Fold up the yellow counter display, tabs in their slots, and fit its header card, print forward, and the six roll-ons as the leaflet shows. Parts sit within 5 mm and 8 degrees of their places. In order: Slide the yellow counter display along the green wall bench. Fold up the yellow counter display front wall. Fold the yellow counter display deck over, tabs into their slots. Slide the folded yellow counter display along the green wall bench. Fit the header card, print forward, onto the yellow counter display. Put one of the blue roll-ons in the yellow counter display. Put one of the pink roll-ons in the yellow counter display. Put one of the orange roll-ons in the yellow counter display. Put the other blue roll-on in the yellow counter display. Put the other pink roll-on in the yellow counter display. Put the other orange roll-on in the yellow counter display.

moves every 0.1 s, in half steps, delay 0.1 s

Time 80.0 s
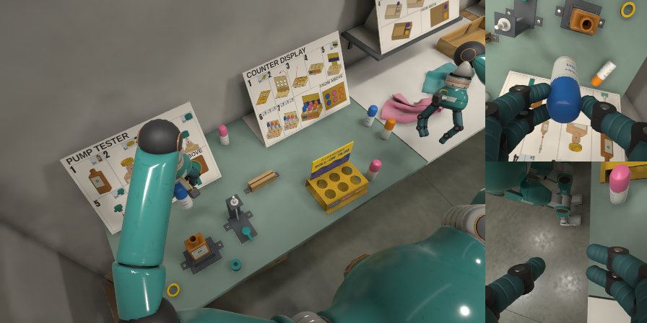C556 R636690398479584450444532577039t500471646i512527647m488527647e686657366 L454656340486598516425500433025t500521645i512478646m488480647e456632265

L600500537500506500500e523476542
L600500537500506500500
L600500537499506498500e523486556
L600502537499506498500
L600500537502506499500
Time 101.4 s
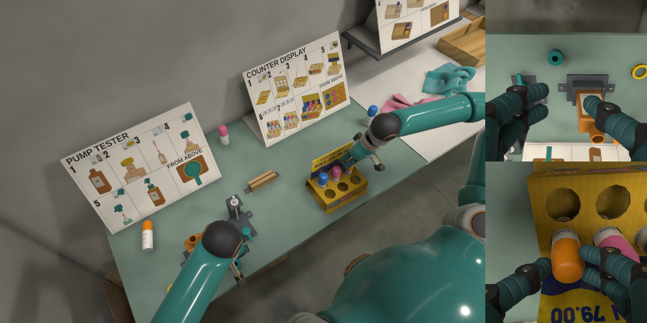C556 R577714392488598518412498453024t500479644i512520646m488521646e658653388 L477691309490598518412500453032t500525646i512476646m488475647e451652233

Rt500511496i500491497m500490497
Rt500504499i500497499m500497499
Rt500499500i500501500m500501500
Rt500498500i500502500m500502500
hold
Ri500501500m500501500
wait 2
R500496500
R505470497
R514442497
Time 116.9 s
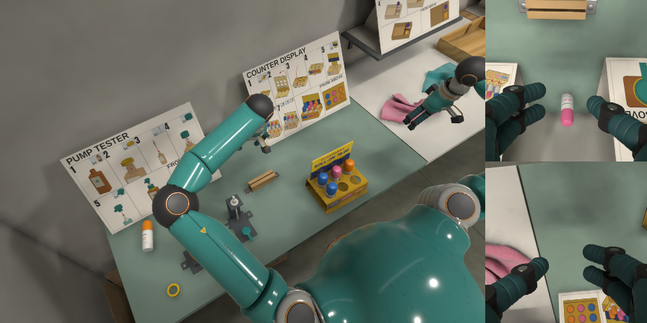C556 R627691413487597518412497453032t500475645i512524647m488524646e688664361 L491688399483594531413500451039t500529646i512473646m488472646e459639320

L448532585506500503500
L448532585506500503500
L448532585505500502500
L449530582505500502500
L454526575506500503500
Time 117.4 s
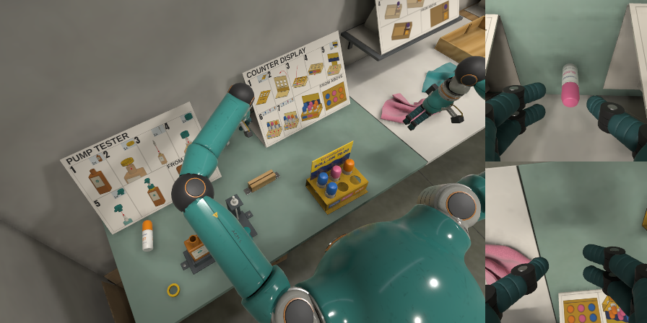C556 R627691413487597518412497453032t500475645i512524647m488524646e688664360 L478696423481592535413500451039t500529646i512473646m488472646e465649332

L461522562
L476512536504500503500
L491504512
hold
hold
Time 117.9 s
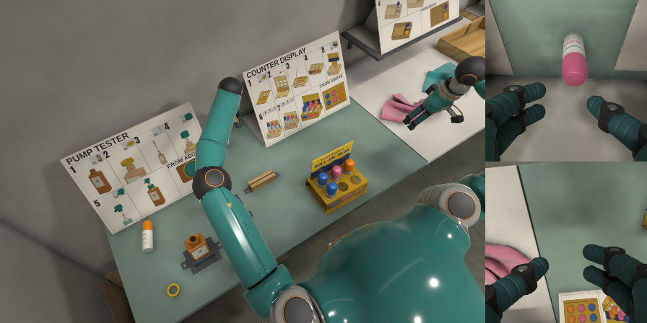C556 R627691413487597518412497453032t500475645i512524647m488524646e688664360 L470701436479590537413500451039t500529646i512473646m488472646e473656340

hold
hold
L497500499500514500500
L497500499500526500500e485496490
L496502500500530500500
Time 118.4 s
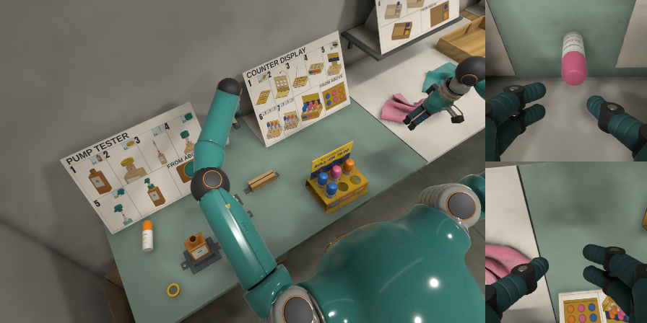C556 R627691413487597518412497453032t500475645i512524647m488524646e688664360 L470701436481590539410500457039t500529646i512473646m488472646e471656340

L496500502500530500500
L496502502499530498500
L496502502499528498500
L498502501500518500500
L500500500
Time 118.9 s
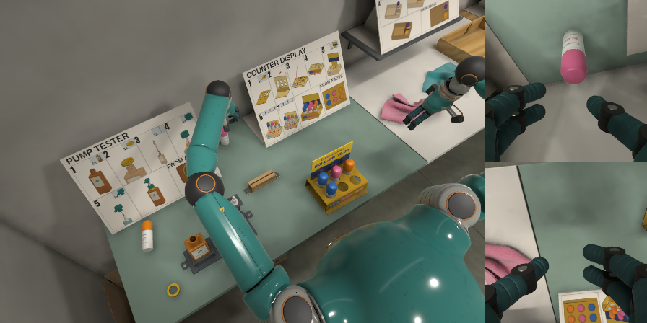C556 R627691413487597518412497453032t500475645i512524647m488524646e688664360 L469701436493591542401500483039t500529646i512473646m488472646e468658338

hold
L500500500500500500500
hold
L497506499
L490530499
L481556499
L483562498
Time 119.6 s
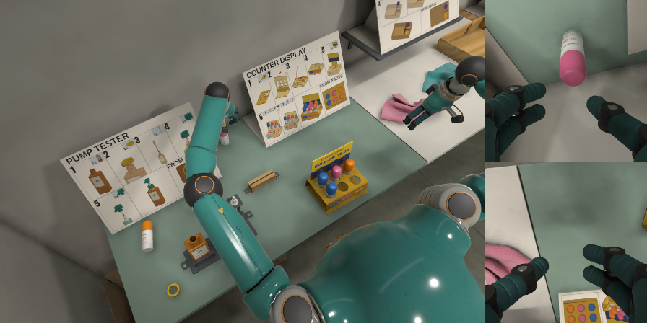C556 R627691412487597518412497453032t500475645i512524647m488524646e688664360 L468704436493591542401500484039t500529646i512473646m488472646e467659338

L493550499
L500528500
L502510499
hold
hold
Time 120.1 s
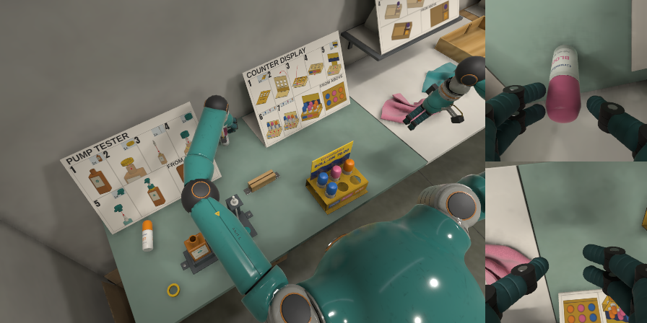C556 R627691413487597518412497453032t500475645i512524647m488524646e688664360 L466715436493590542401500484039t500529646i512473646m488472646e464665337

Lt500495500i500504500m500504500
Li500505500
Lt500494500m500504500
Lt500494500i500505500m500504500
Li500505500m500504500
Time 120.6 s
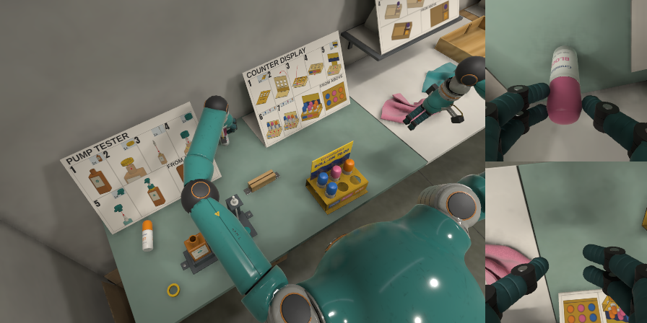C556 R627691413487597518412497453032t500475645i512524647m488524646e688664360 L466715436493590542401500484029t500523646i512477647m488476646e464665337

Lt500499500i500500499m500505500
Lt500494498i500504499m500504499
Lt500487495i500509497m500507497
Lt500486494i500510497m500508497
Lt500490496i500508498m500506498
Lt500490497m500507498
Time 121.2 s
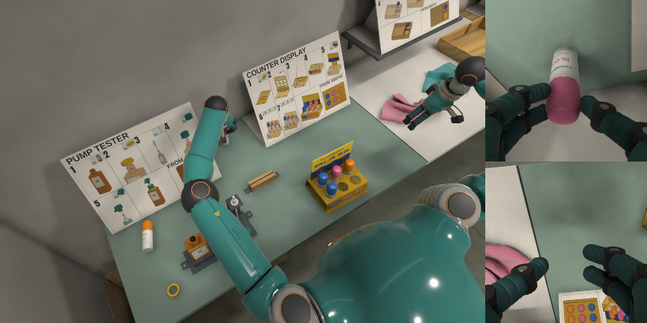C556 R627691413487597518412497453032t500475645i512524647m488524646e688664360 L466715436493591542401500484025t500520645i512478646m488478646e464665337

Li500509498m500508498
L500494500
L503470494t500489496i500509497
L511446483e492462486
L527444453500502500500e472450461
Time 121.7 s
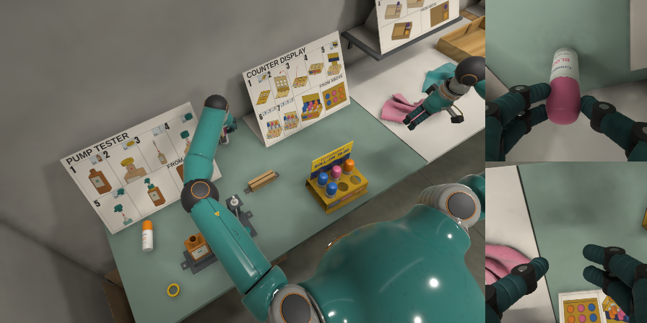C556 R627691413487598518412497453032t500475645i512524647m488524646e688664360 L466712435493591542401500484025t500521645i512478647m488478646e464664336

L539458426
L546466413499504498500t500487495i500511497m500510497
L550470411t500486495i500512497m500511497
L550468411t500485494i500513496m500512496e469466444
L549468414498504501500e478464446
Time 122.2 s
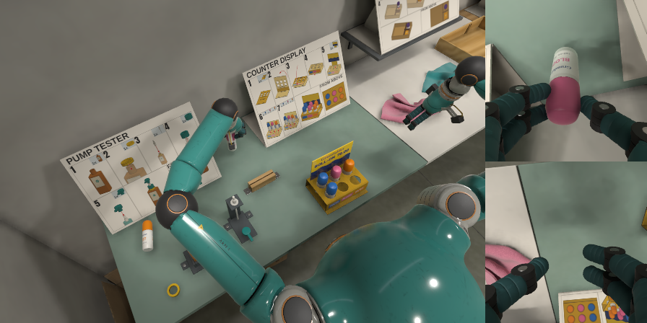C556 R627691412487597518412497453032t500475645i512524647m488524646e688664360 L477701417494590542401500486025t500520645i512478646m488478646e453652322

R500500500 L550468411e481468449
L548468412499504498500i500512496m500511497e482474451
L549468414e487474455
L549468414497502499500e491474459
L549468414497504499500e495476462
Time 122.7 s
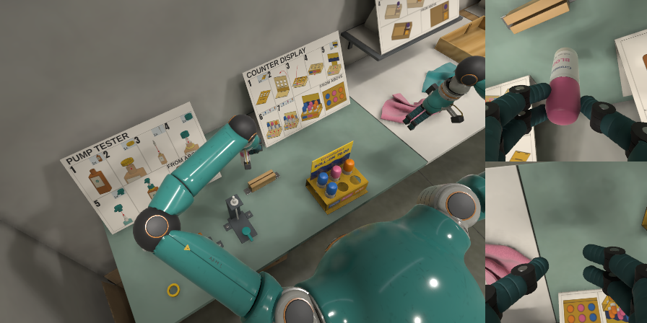C556 R627690413487597518412497453032t500475645i512524647m488524646e688664360 L488693395495590543401500489025t500520645i512478646m488478646e448644308

L552468415e498474462
L555470418e503470469
L562470425498504501500
L577478449
L592486477499504498500
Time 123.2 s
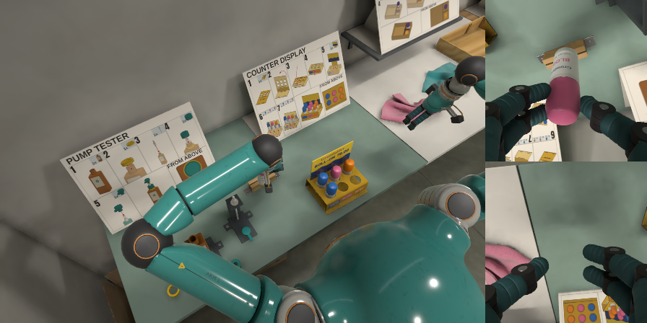C556 R627690412487597518412497453032t500475645i512524647m488524646e688664360 L504684370496590543400500492025t500520645i512478646m488478646e448636299

L601494502499504498500e557466562
L602498513e568466570
L604500516500504500500e575470571
L603498517e578476564
L604500519499504498500e583480560
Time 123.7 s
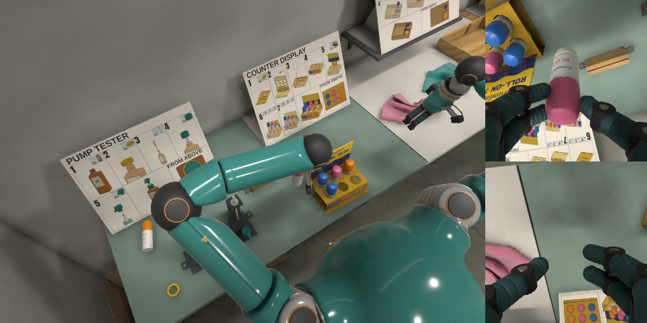C556 R627691413487597518412497453032t500475645i512524647m488524646e688664361 L528683369497591542400500494025t500520645i512478646m488478646e464628315

L601500518e584494562
L601498518502504499500e582506562
L598504517
L586524515502504499500
L567546509
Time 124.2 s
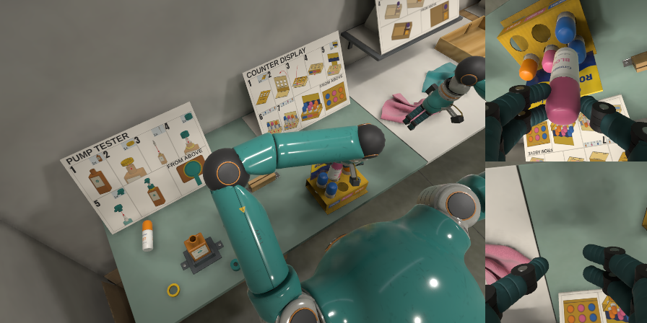C556 R627691413487597518412497453032t500475645i512524647m488524646e688664361 L559683374499591542400500497025t500520645i512478646m488478646e488626331

L535564506500502500500t500486495m500512496
L510566501
L499542498
hold
L500500500
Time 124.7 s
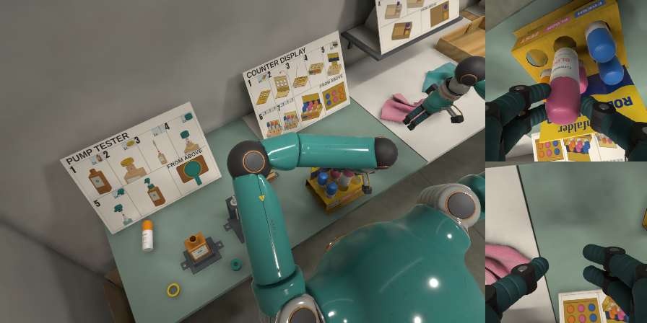C556 R627691413487598518412497453032t500475645i512524647m488524646e688664361 L568697375499591542400499499025t500520645i512478646m488478646e496631339

hold
hold
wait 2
L498498501
hold
hold
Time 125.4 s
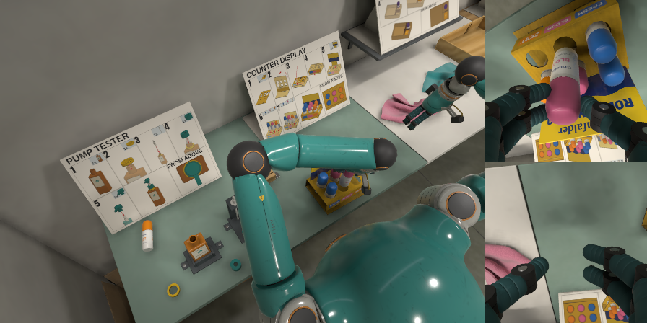C556 R627691413487597518412497453032t500475645i512524647m488524646e688664360 L568697375499591542400500499025t500520645i512478646m488478646e496631339

hold
L502518504496500497500e497506504
L503536505495500496500
L502540504496500497500
L500536500
